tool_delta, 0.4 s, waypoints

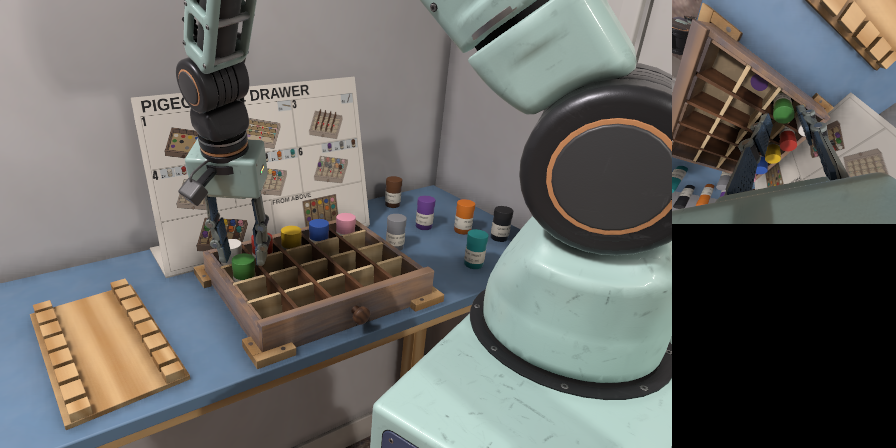R -138 399 718, 3 97 24, -99 0 12, 46. Camera 489, 1 44 90, 100 -2 0

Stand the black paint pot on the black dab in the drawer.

R459448468499505493508
